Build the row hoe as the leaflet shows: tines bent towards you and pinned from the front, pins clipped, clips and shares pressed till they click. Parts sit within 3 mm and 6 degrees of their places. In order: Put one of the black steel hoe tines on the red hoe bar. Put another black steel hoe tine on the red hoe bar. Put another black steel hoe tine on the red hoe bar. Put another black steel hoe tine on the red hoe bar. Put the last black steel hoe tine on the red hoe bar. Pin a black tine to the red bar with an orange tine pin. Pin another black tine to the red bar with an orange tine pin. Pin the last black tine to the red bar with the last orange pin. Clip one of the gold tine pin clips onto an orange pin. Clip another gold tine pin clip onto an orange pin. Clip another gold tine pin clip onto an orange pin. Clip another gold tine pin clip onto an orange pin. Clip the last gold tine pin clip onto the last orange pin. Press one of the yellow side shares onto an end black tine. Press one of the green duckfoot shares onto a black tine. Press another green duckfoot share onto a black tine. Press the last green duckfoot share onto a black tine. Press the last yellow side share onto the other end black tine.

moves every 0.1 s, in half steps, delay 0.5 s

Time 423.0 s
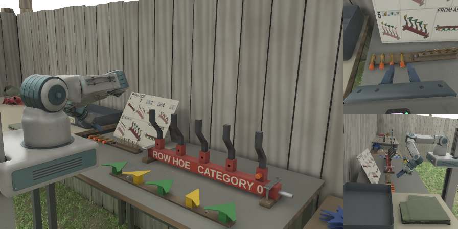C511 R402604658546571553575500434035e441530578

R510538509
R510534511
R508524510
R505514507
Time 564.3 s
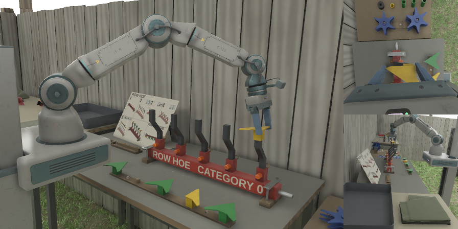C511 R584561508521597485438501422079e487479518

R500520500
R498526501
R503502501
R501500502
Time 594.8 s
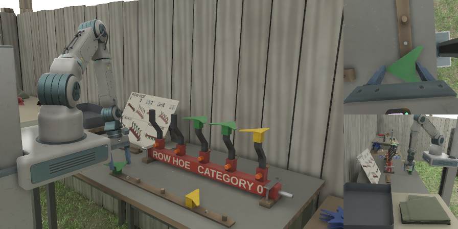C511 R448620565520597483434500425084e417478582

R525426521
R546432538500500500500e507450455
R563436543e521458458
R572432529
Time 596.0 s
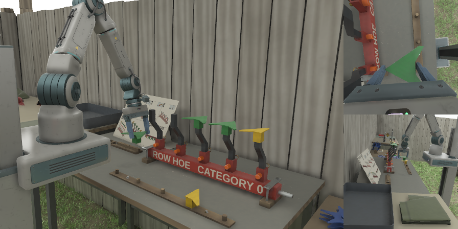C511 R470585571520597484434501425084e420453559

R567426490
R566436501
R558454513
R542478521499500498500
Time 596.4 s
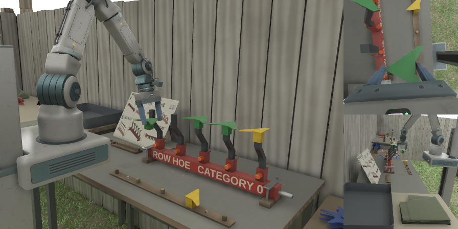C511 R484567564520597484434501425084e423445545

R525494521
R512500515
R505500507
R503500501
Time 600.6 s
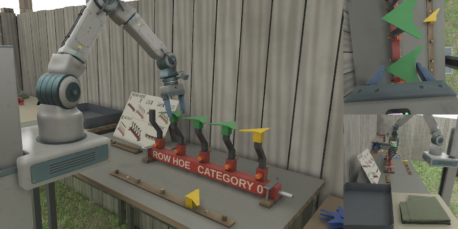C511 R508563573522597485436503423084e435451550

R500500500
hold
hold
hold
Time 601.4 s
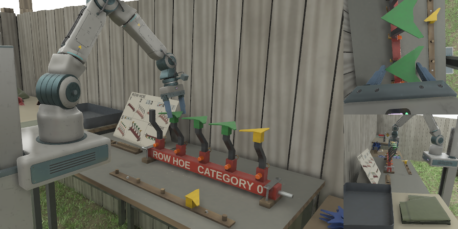C511 R508563573522596486436504423084e435451550

hold
hold
R499498498
hold
hold
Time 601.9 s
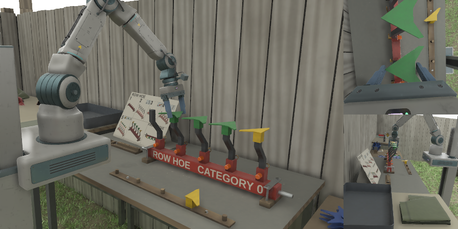C511 R508563573522597486436503423084e435451550

hold
R498500501500500500516
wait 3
R500492500
R499472498
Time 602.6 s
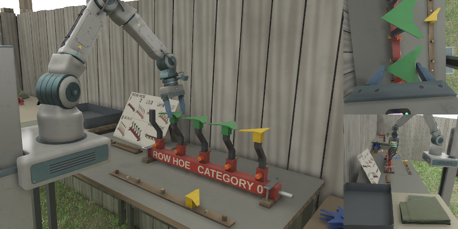C511 R508563573522597486436503423084e435451550

R498450490
R497438474498500501500
R495440451
R493456428
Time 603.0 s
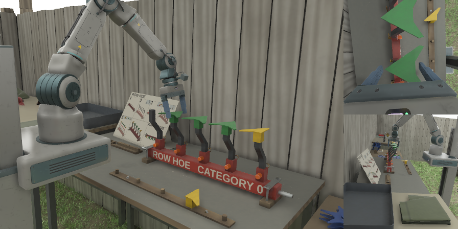C511 R508563573522597486436503423100e435451550

R489474412498500501503
R487494402
R486510399499502503500
R488522398
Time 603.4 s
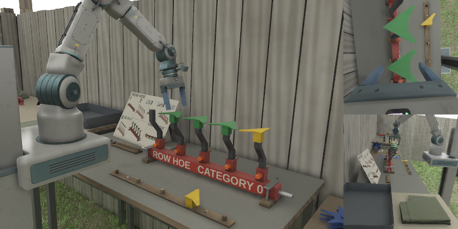C511 R508552569522596486436503423100e432447545

R496536403498502501504
R506552412
R516566422
R522574428
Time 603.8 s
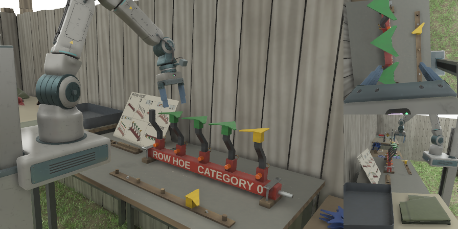C511 R505548550521597485436502423103e428440532

R524578433
R528580438
R530584444499500503500
R534586447
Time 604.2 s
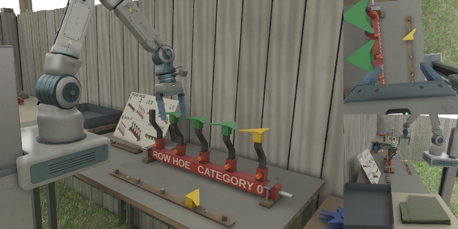C511 R505557529521597484435501424107e430439527

R535586451
R534586453
R533584456
R529580464
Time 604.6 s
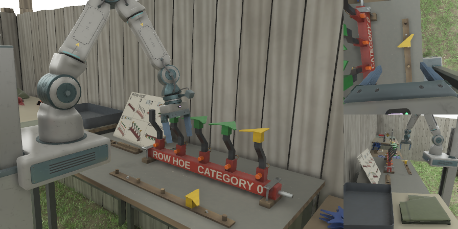C511 R511575515520597483435501424107e446446530

R523570475
R512554485
R504536494
R501520497
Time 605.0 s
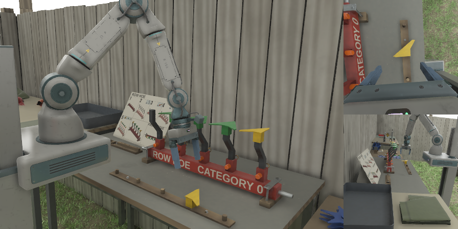C511 R519594504519597483435499424107e467458527

R500508500
R498502501
hold
R500502500
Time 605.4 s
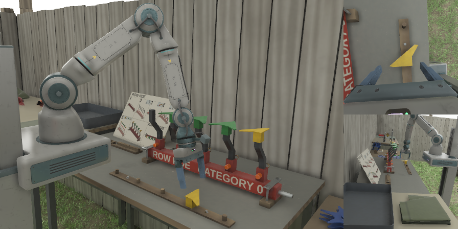C511 R523608499519597483435499424107e480470523

hold
R500500500
hold
hold
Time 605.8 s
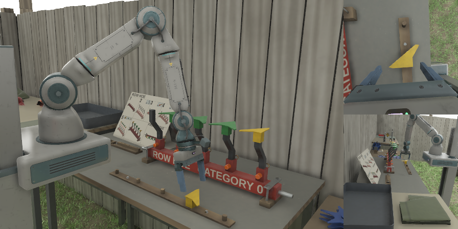C511 R523610499520597483435500424107e482472522

hold
R502522499500502500500
R503542497500504500500
R503548497
R502542499
R500524500
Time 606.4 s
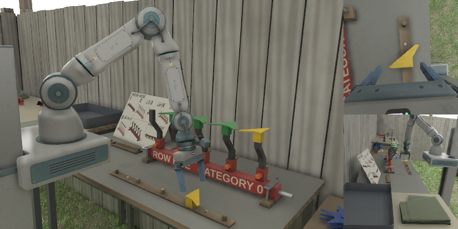C511 R523610499520597483435500424107e482472522

R500508500
hold
hold
R500500500500500500460
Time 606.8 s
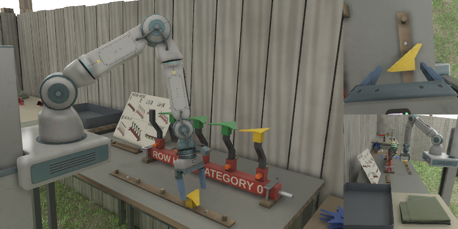C511 R524618499519597483434500425107e486478523

R500500500500500500460
R500500500500500500460
R500500500500500500490
R500496500500500500490
R500478500500500500490
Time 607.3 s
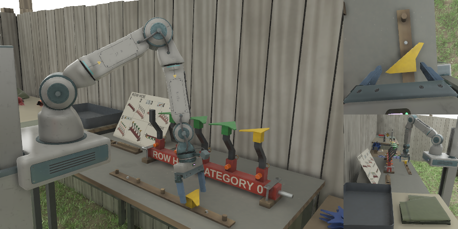C511 R524620499519597483434500425107e488481523

R498458501
R494438507
R486424514
R467422531
R449428547
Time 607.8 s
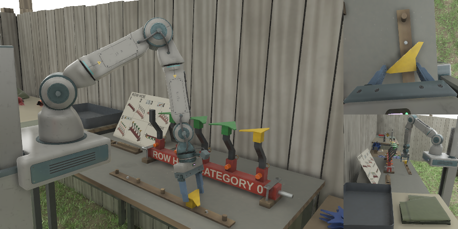C511 R524620499519597482434500425079e488481523

R440434558
R440438563
R443440566500500500500
R446440567
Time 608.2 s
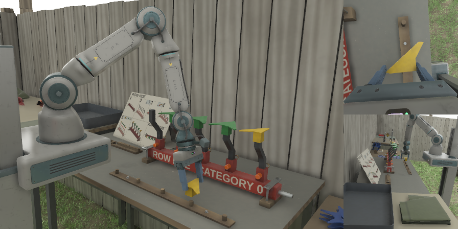C511 R522608500519597483434500425079e480470524

R447440571
R448440573500500500500
R450440574e403468514
R453442575e410472504
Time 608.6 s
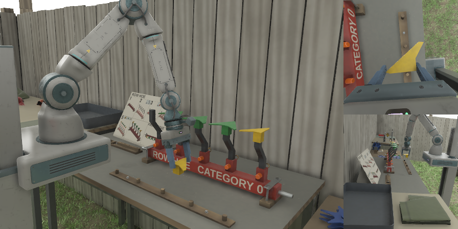C511 R510593512520597483434500425079e463457533

R456444578499500498500
R458444582
R458448584
R458452584500498500500
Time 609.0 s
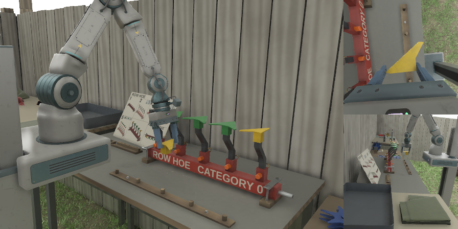C511 R498580528520597484434501425079e441448541

R462454589502498499500
R463456590
R466460593
R469466595
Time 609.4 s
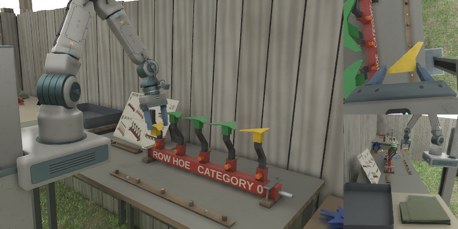C511 R488567545520597483434501425079e422443541

R478474591
R491480584
R508490563
R517498541
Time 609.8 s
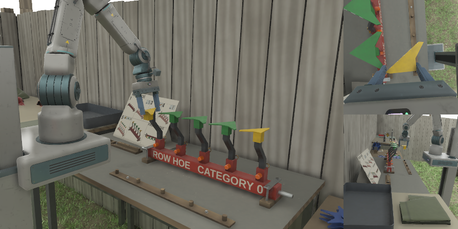C511 R479557563521597484434502425079e412441539

R516500520
R507500508
R503500503
hold
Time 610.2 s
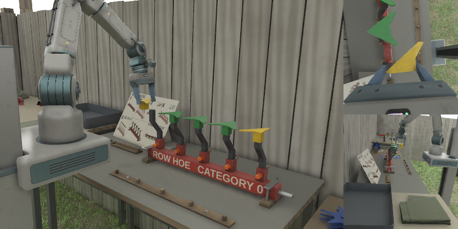C511 R474551583521597484434502425079e408444545

hold
R500498500
hold
hold
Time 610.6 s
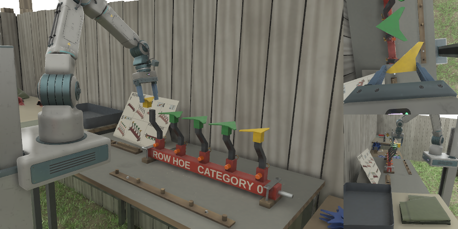C511 R477551589520597484434502425079e409446550

hold
R510500509
R518502519502500499500
R520506525
R520508525502502499500
R516510520
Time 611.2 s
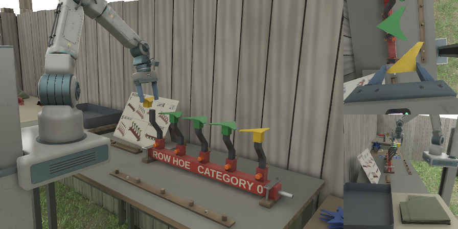C511 R477551589520597485434502425079e409447550

R510514511
hold
hold
hold
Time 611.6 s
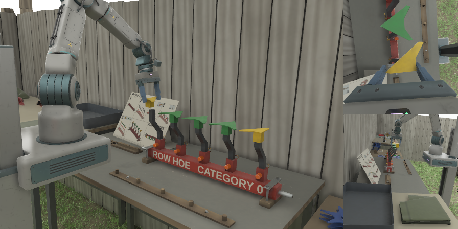C511 R480551593521597485434503425079e411449553

hold
R500500500
R500504500
R500508500
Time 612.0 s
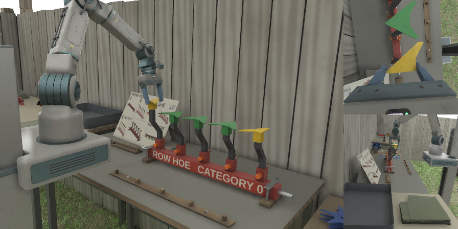C511 R482554596521597486434503425079e412451557

R499510498
R499510498
R500510500
R500510500
R500510500
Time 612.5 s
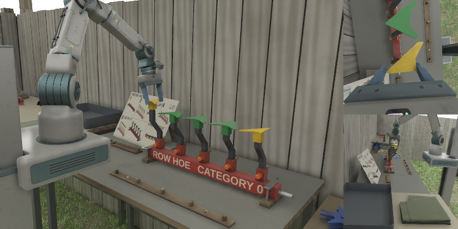C511 R482554596521597486434503425079e412451557

R500510500
R500510500
R500510500
R499510498
